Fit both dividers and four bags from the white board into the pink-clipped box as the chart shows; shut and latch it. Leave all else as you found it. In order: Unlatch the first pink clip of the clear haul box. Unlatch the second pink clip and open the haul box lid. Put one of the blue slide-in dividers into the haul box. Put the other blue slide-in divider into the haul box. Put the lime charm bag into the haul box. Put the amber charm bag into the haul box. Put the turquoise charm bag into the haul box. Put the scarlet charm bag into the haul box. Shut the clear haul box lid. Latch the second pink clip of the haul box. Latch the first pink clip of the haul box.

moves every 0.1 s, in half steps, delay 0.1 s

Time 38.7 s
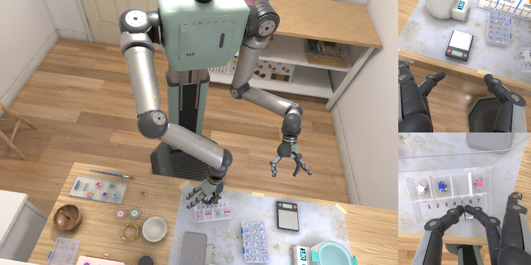C555 R528780353490596473401486490000t500491645i523589640m500506647r477587641e475669376 L612753376504580440400499493075t500548645i523398630m500455646r477398630e564726475

R501516502498500513500
R499510503498500510500
R499506503498500505500t500503499i500504497m500495498
R497504504499500503500t500501500i500501499m500498500
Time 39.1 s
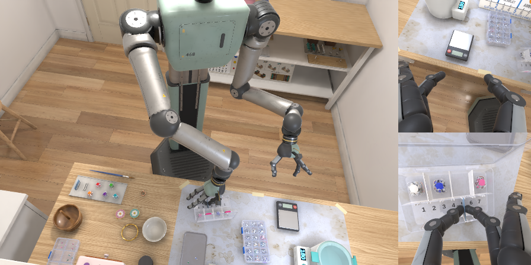C555 R528783353481594472403477490000t500491645i523589640m500506647r477587641e484672380 L613753376503580440400499493075t500548645i523398630m500455646r477398630e564726475

R496502502t500499500i500501500m500499500
Rm500501500
Rt500498500
Rm500501499
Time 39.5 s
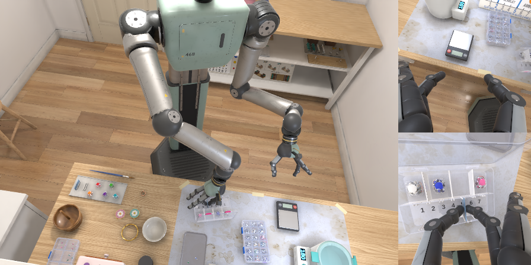C555 R528784353480594472403476490000t500490645i523588641m500508647r477587641e485672381 L613753376503580440400499493075t500548645i523398630m500455646r477398630e564726476

Rt500496500m500503499
Rt500494500i500504497m500506500r500505497
Ri500509494r500510493
Rt500497500i500510492r500512492
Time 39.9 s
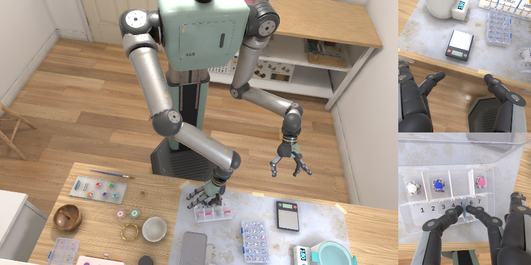C555 R528784353480594472403476490005t500487645i523590639m500510646r477587640e485672381 L613753376503580440400499493075t500548645i523398630m500455646r477398630e564726475

R499496503i500509493r500510492
R499488503i500506495r500507495
R496474502t500498500m500502500
R490452503t500494500i500501499m500506500r500503498
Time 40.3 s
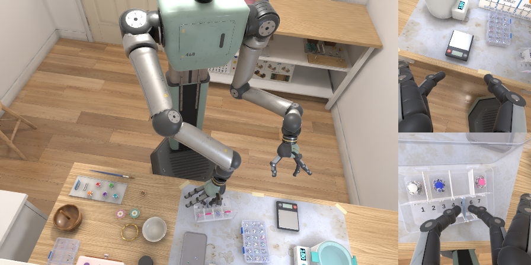C555 R528783353480594472403476490012t500484645i523601631m500514647r477600632e485672380 L613753376503580440400499493075t500548645i523398630m500455646r477398630e564726475

R472440503500502500500t500493500i500502498m500507500
R438448507500504500500
R407468512499506498500t500497500i500503497
R393482515501506497500r500501499 L496496502499500498500
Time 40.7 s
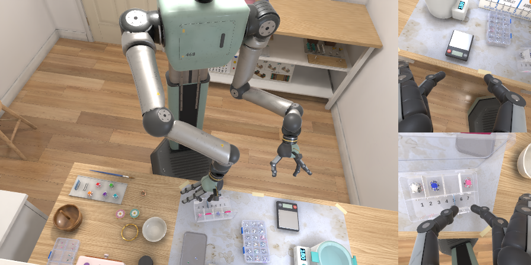C555 R522773354479594472403476491024t500479645i523600631m500520647r477602630e476665375 L613753376503580440400499493075t500548645i523398630m500455646r477398630e564726475

R390492514502506499500i500503497
R390496514502506499500
R390496514499506498500 L501498502
R393494515499508498500
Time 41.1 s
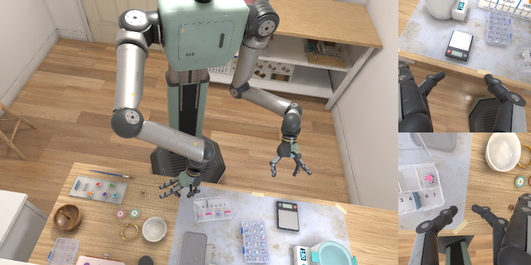C555 R499770357480594473403478496026t500477645i523600631m500521647r477601630e453662371 L612753376504579439400500493075t500548645i523398630m500455646r477398630e564726476

R391494516
R391496516502506499500
R391496516502508499500
R392494513499506498500
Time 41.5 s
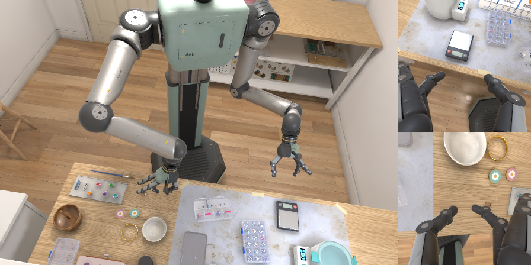C555 R475769360480594474402479500026t500477645i523600631m500521647r477601630e430658374 L612753376504579439400500493075t500548645i523398630m500455646r477398630e564726476

R393494515499506498500
R391494516499506498500e401472549
R393494515499506498500e403476560
R393494515499506498500e406482571
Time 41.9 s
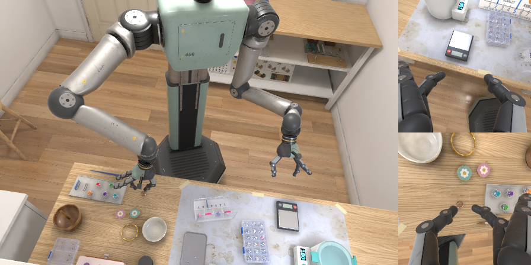C555 R451768363480595474402481505026t500477645i523600631m500521647r477601630e407654383 L612753376504579439400500493075t500548645i523398630m500455646r477398630e564726476

R393496515501506497500e408488584
R393494515499506498500e415490592
R391494516499506498500
R391494516499506498500
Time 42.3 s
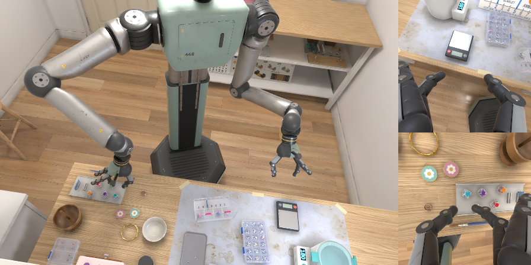C555 R428768366480595476402482510026t500477645i523600631m500521647r477601630e387650401 L612753376504579439400500493075t500548645i523398630m500455646r477398630e565726476

R393492515499506498500
R394492517499506498500
R393494515499506498500
R393494515500506500500
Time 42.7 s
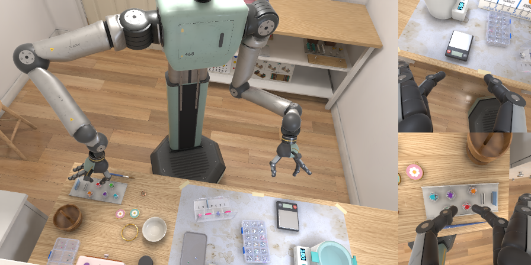C555 R404767369481595476402484514026t500477645i523600631m500521647r477601630e375646421 L612753376504579439400500493075t500548645i523398630m500455646r477398630e565726476

R404500514500506500500
R425516512499504498500
R450530508
R477536503500502500500
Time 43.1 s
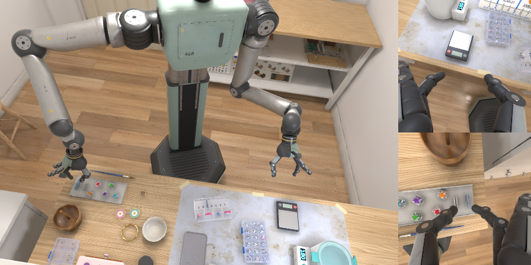C555 R384768372481596477403485518026t500477645i523600631m500521647r477601630e370644433 L612753376504579439400500493075t500548645i523398630m500455646r477398630e565726476

R495530503
R502516504
R502502504498500501500
hold
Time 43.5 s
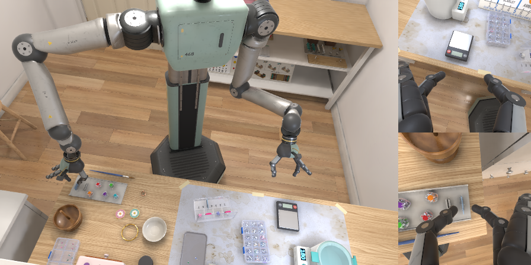C555 R380775372481596478403485519026t500477645i523600631m500521647r477601630e371645429 L612753376504579439400500493075t500548645i523398630m500455646r477398630e565726476

hold
hold
hold
hold
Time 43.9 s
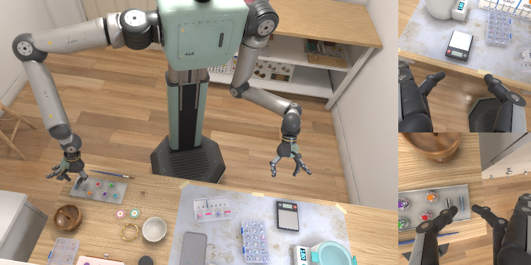C555 R380775372480595477403485519026t500477645i523600631m500521647r477601630e371645430 L612753376504579439400500493075t500548645i523398630m500455646r477398630e565726476

hold
R504496503
R505496502
hold
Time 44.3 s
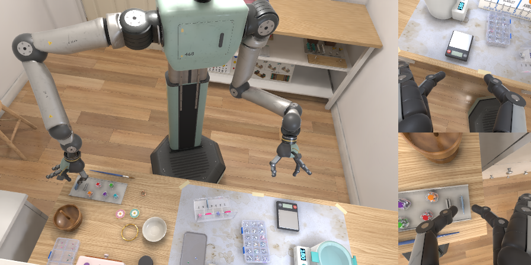C555 R381775372480595477403485519026t500477645i523600631m500521647r477601630e371645430 L612753376504579439400500493075t500548645i523398630m500455646r477398630e565726476

hold
hold
R503514501500498500500t500503500i500502498m500496500
R504528498500494500500t500505500m500494500
R502530499500494500500t500505500
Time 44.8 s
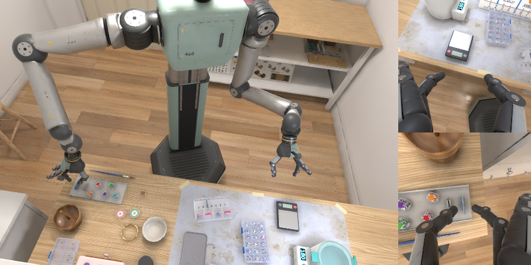C555 R381776372481595477403485518025t500478645i523600631m500521647r477601630e372646428 L612753376504579439400500493075t500548645i523398630m500455646r477398630e565726476

R501526502t500502500m500496499r500501499
R501522502t500505498i500500499m500492497r500499501
R501518502t500501500i500503497m500498500r500501499
R503510501t500501500m500501500r500502498
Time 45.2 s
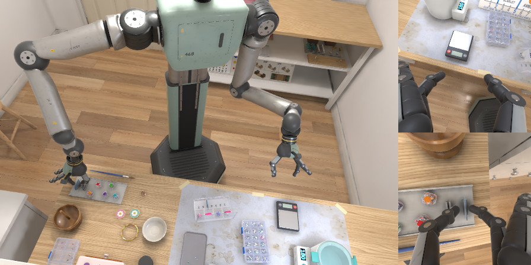C555 R381782372481596477402485516014t500482645i523599633m500514646r477601631e374648424 L612753376504579439400500493075t500548645i523398630m500455646r477398630e565726476

R502502504i500504496m500503501
hold
Rt500501500i500505496m500499500
Rt500504500m500496500
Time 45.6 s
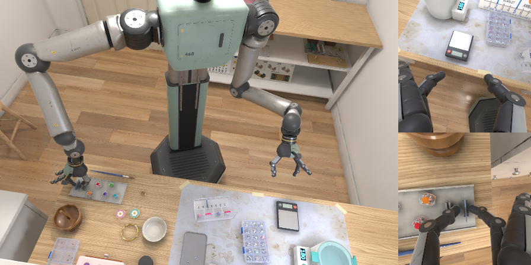C555 R381784372481595477402485516014t500483645i523598634m500515646r477600631e374649423 L612753376504579439400500493075t500548645i523398630m500455646r477398630e565726476

hold
Rt500504500m500496500
Rt500504500m500496500
Rt500504500m500496500
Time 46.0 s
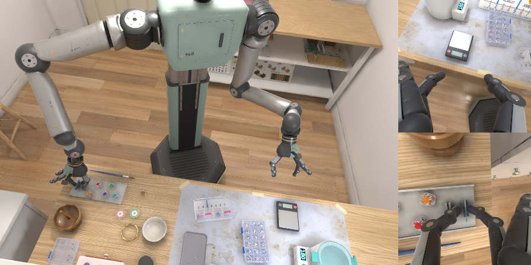C555 R381784372481595477402485516006t500487645i523601630m500511646r477600631e374649423 L612753376504579439400500493075t500548645i523398630m500455646r477398630e565726476

Rt500504500m500496500
Rt500504500m500498500
Rt500504500m500501500
Rt500501500i500501499m500497499
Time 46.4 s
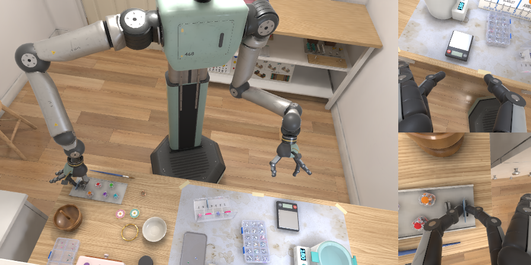C555 R381784372481595477402485516000t500490645i523602630m500508647r477600631e374649423 L612753376504579439400500493075t500548645i523398630m500455646r477398630e565726476

Rt500503499i500499501m500492497r500499500
Rt500502498i500496503r500497502
Rt500503498i500495504m500491497r500496503
Ri500495504m500493497r500498502
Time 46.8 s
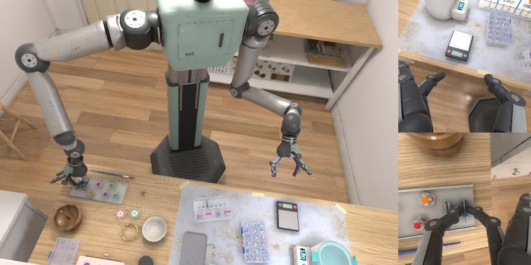C555 R381784372481595477402485516000t500491645i523599633m500507646r477596635e374649423 L612753376504579439400500493075t500548645i523398630m500455646r477398630e565726476

R501496502i500494505
R501492502i500494504r500501499
R501486502i500496502
R501478502
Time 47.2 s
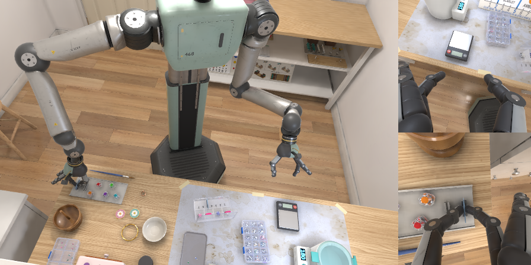C555 R381783372481595477402485516000t500491644i523592638m500507646r477594637e374649423 L612753376504579439400500493075t500548645i523398630m500455646r477398630e565726476

R505466502i500497502r500497502
R516450501i500496503m500494498
R538446499500498500500
R571462494502496499500r500497502
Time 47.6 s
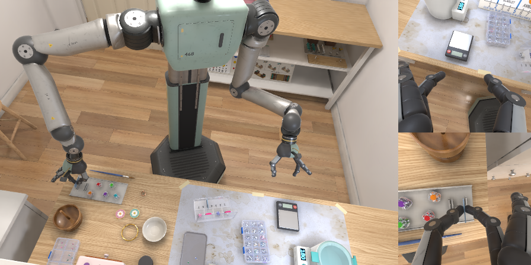C555 R383775371481595477402485516000t500491644i523589640m500507646r477591638e372646428 L612753376504579439400500493075t500548645i523398630m500455646r477398630e565726476

R598480490504496500500
R611492488504494500500
R611494488
R610496490502496499500
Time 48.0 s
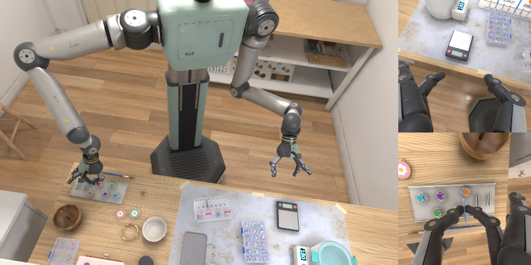C555 R404771369483596478402485512000t500491644i523587641m500507647r477589639e375647422 L612753376504579439400500493075t500548645i523398630m500455646r477398630e565726476

R609496493502494499500
R611494492504494500500
R609494493504496500500
R610494490502496499500
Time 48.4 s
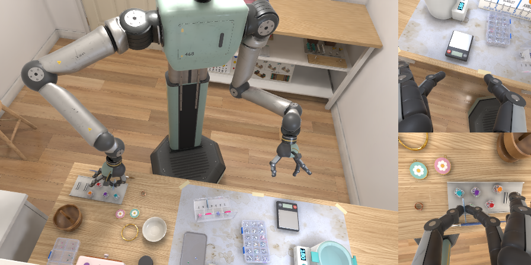C555 R428770366484596479401485508000t500491644i523587641m500507647r477589640e384652406 L612753376504579439400500493075t500548645i523398630m500455646r477398630e565726476

R608496491502494499500
R610494490504494500500e579520427
R611494492504496500500e587518430
R610494490502496499500e594516438
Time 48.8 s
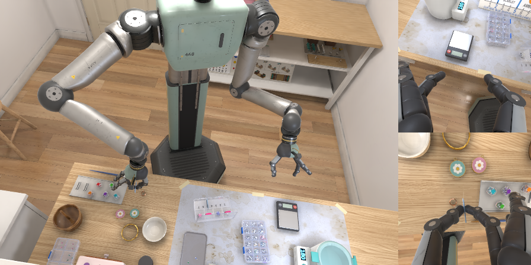C555 R452769364485597481401486503000t500491644i523587641m500507647r477589640e399658391 L612753376504579439400500493075t500548645i523398630m500455646r477398630e565726476

R608494491502494499500
R610494490502494499500
R608496491504496500500
R610494490504496500500
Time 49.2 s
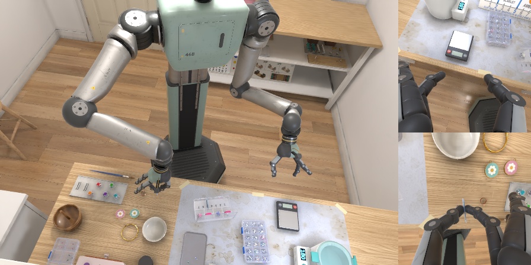C555 R475769361487597482401486499000t500491644i523587641m500507647r477589640e419661379 L612753376504579439400500493075t500548645i523398630m500455646r477398630e564726476

R610494490502494499500
R610494490502494499500e606492474
R608494491502494499500e611484479
R608494491502494499500e605494490
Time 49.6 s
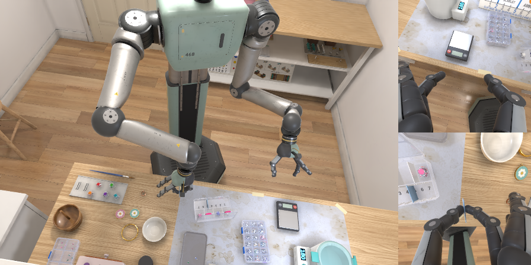C555 R499768359487598484401486495000t500491644i523587641m500507647r477589640e441663372 L612753376504579439400500493075t500548645i523398630m500455646r477398630e564726476

R606494492502496499500
R608494491502496499500
R605496490502494499500
R605496490503494496500
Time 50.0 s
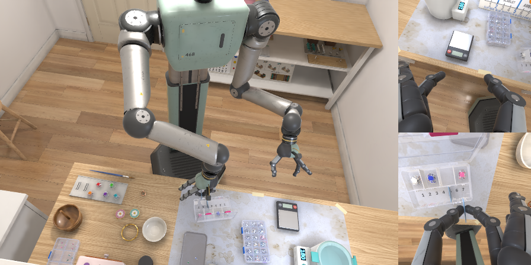C555 R523767356488598485401487491000t500491644i523587641m500507647r477589640e465662372 L612753376504579439400500493075t500548645i523398630m500455646r477398630e564726476

R597500492501494497500
R574516495502496499500
R546530497
R521536498
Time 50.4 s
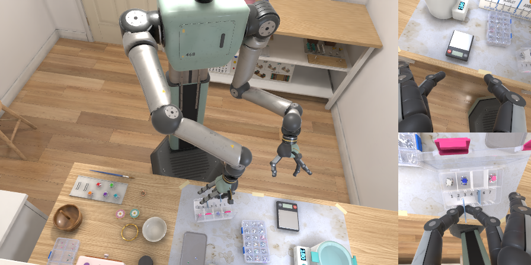C555 R542769354489599487402487488000t500491644i523587641m500507647r477589640e485664378 L613753376504579439400500493075t500548645i523398630m500455646r477398630e564726476

R504532500
R498518501
hold
hold
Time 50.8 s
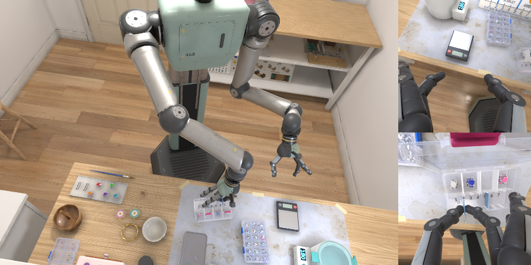C555 R544775354489599487402488488000t500491644i523587641m500507647r477589640e490668381 L613753376504579439400500493075t500548645i523398630m500455646r477398630e564726476

hold
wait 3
R495498503
R494498501
hold
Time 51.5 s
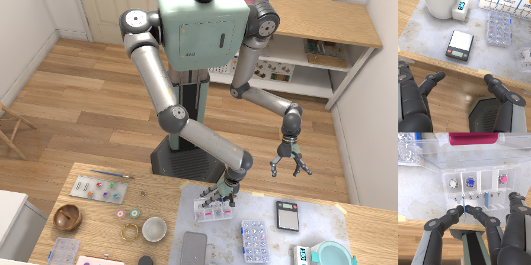C555 R544775354489599486402488488000t500491644i523587641m500507647r477589640e490668381 L613753376504579439400500493075t500548645i523398630m500455646r477398630e564726476

hold
hold
R496502500497502499500
R494504497497504499500
hold
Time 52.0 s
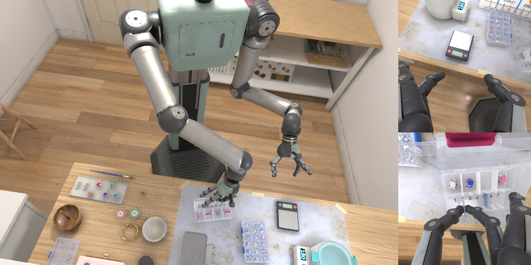C555 R543775354490598486401488488000t500491644i523587641m500507647r477589640e489668381 L613753376504579439400500493075t500548645i523398630m500455646r477398630e564726476

hold
hold
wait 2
R499500503
R501502502500502500500
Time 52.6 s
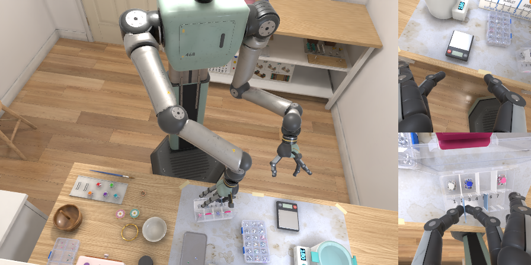C555 R543776353490598486401488490000t500491644i523587641m500507647r477589640e489668381 L613753376504579439400500493075t500548645i523398630m500455646r477398630e564726476

R501504502
R498502501
R496502502
R496502502
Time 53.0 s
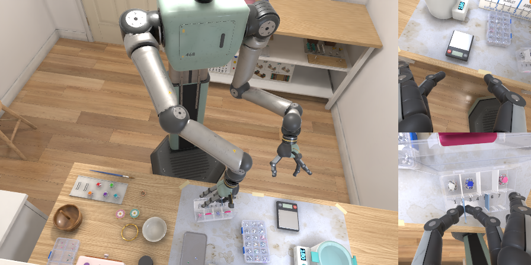C555 R543777353489598486401488491000t500491644i523587641m500507647r477589640e490669382 L613753376504579439400500493075t500548645i523398630m500455646r477398630e564726476

R498502501
R500502500
hold
R499500498497500499500
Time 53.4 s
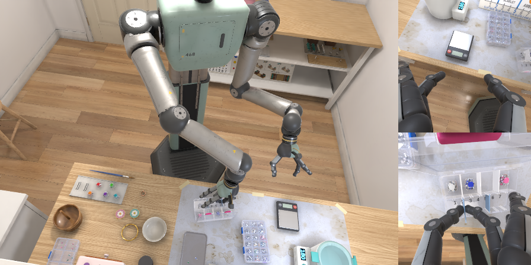C555 R543778353489598486401488490000t500491644i523587641m500507647r477589640e491670382 L613753376504579439400500493075t500548645i523398630m500455646r477398630e564726476

R497502499493500499500
R496504502488498499500
R497506506486498498500
R497506508483498498500
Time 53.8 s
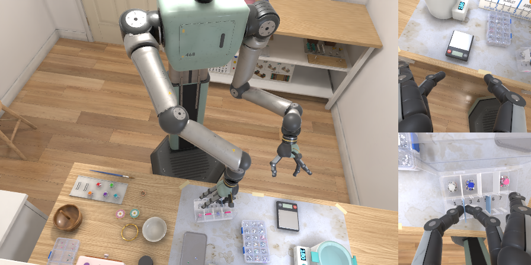C555 R544779353490597480401488490000t500491644i523587641m500507647r477589640e490670382 L613753376504579439400500493075t500548645i523398630m500455646r477398630e564726476

R497504506486498498500
hold
hold
hold
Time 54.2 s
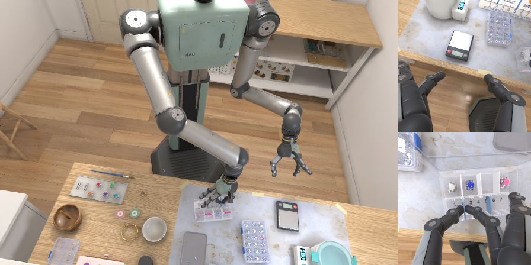C555 R543779353491596472401488490000t500491644i523587641m500507647r477589640e488671381 L613753376504579439400500493075t500548645i523398630m500455646r477398630e564726476

R499508503498500505500
R500514504499500512500
R500516504498500514500
R499514503498500514500
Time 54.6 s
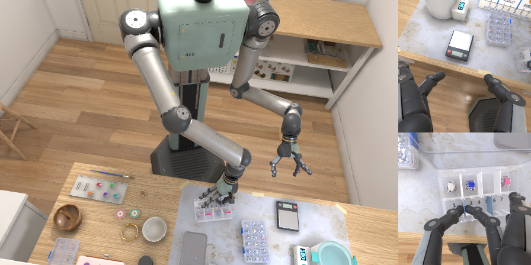C555 R543782353486595472402482490000t500491644i523587641m500507647r477589640e492672384 L613753376504579439400500493075t500548645i523398630m500455646r477398630e564726476

R499510503498500510500
R498506501498500505500t500503499m500495498
Rt500501500m500498499
R496498502t500499500m500501500
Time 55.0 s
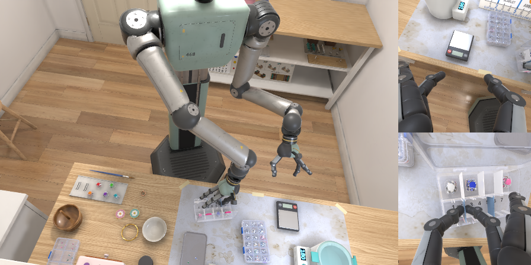C555 R544784354479593471403476491000t500491644i523587641m500507647r477589640e500675390 L613753376504579439400500493075t500548645i523398630m500455646r477398630e564726476

hold
Rt500499500m500501500
Rt500498500m500501500
Rt500496500m500503500
Rt500494500i500505497m500506500r500504497
Ri500510493r500509494
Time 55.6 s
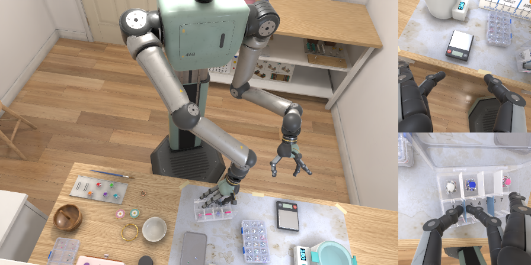C555 R544784354479593471403476491002t500489645i523587641m500509647r477589640e500675390 L613753376504579439400500493075t500548645i523398630m500455646r477398630e564726476

Rt500497500i500511492r500510492
Ri500510492r500509493
Rt500498501i500507494r500506495
Ri500505496
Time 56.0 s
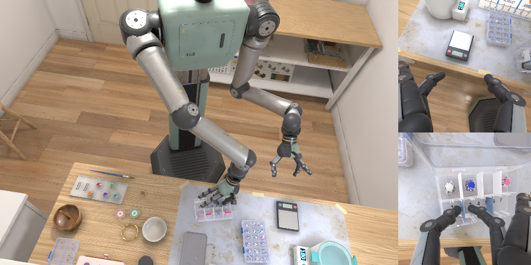C555 R544784354480593471403476491012t500485645i523597634m500514647r477598633e500675390 L613753376504579439400500493075t500548645i523398630m500455646r477398630e564726476

hold
Rr500501499
hold
hold
R498492501
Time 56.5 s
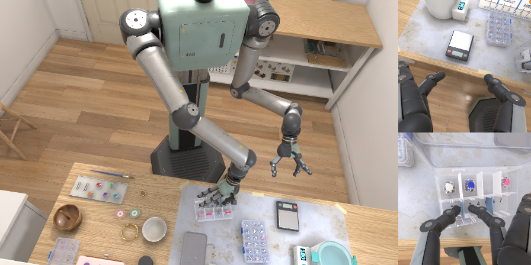C555 R544784354480593471403476491013t500483645i523602629m500514647r477602630e500675390 L613753376504579439400500493075t500548645i523398630m500455646r477398630e564726476

R496482502t500499500m500501500
R492458502t500496500m500505500
R484440504500502500500t500493500m500508500
R452442507499510498500t500491500m500509500
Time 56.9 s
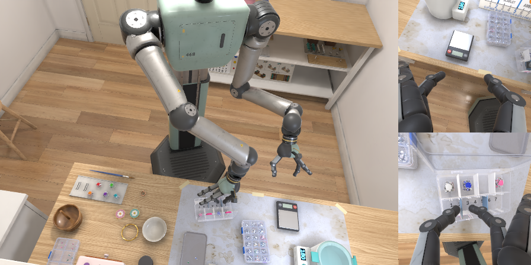C555 R543778354480593470403476491017t500482645i523602629m500517647r477602629e498672387 L613753376504579439400500493075t500548645i523398630m500455646r477398630e564726476

R419458513497516499500e425470451
R399476514497518499500e424460454
R394490517497518499500e426462462
R392494518497520499500e421474469
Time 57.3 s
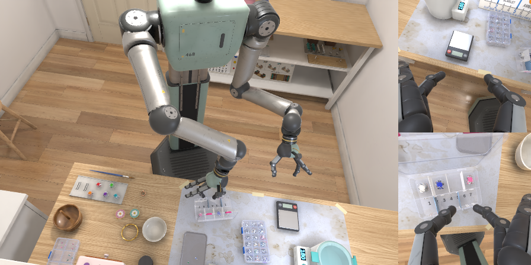C555 R526770356478593471403477502032t500474645i523602629m500524647r477602629e483664377 L612753376504579439400500493075t500548645i523398630m500455646r477398630e564726476

R394494517496520497500e424474474
R391496516497520499500e425468478
R391496516497520499500
R394496517497520499500
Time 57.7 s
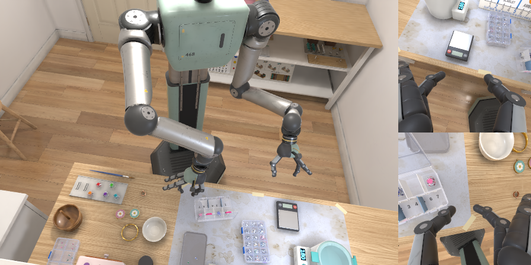C555 R502769360475593472404479517033t500474645i523602629m500524647r477602629e467657371 L613753376504579439400500493075t500548645i523398630m500455646r477398630e564726476

R393494515497520499500
R393494515496518497500
R394494517496518497500
R394496517496520497500
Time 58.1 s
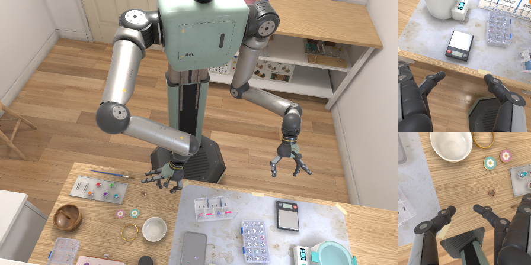C555 R479768363473593473407482531033t500474645i523602629m500524647r477602629e447655370 L612753376504579439400500493075t500548645i523398630m500455646r477398630e564726476

R396496516496520497500
R396494516497518499500
R394494517497518499500
R394494517496520497500
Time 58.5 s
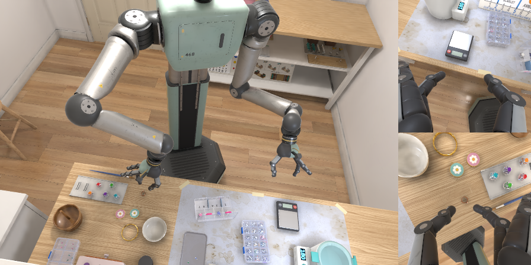C555 R456768366471592475412485545033t500474645i523602629m500524647r477602629e425653374 L612753376504579439400500493075t500548645i523398630m500455646r477398630e564726476

R394494517496520497500e386502563
R396494516496520497500e383510579
R394496517497518499500e395506584
R406504515496516500500e420498571
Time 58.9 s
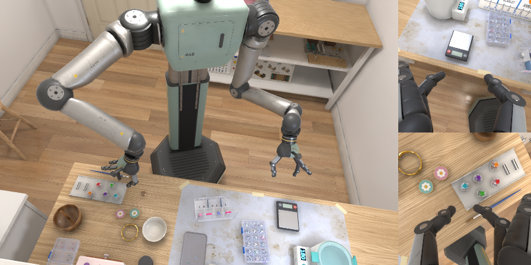C555 R433767370469592477419488558033t500474645i523602629m500524647r477602629e401652388 L612753376504579439400500493075t500548645i523398630m500455646r477398630e564726476

R425514512495514498500e447494554
R454532508e475504529
R479544504500504500500e495518507
R495546503500502500500e510528497
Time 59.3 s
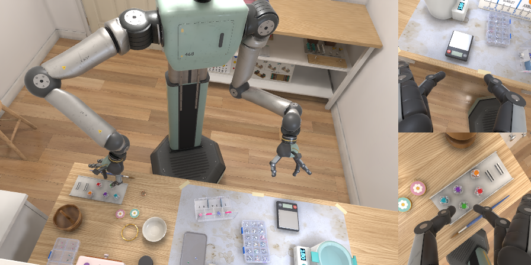C555 R419772372468592478424490565033t500474645i523602629m500524647r477602629e388652400 L612753376504579439400500493075t500548645i523398630m500455646r477398630e564726476

R499538503
R501520502
hold
hold
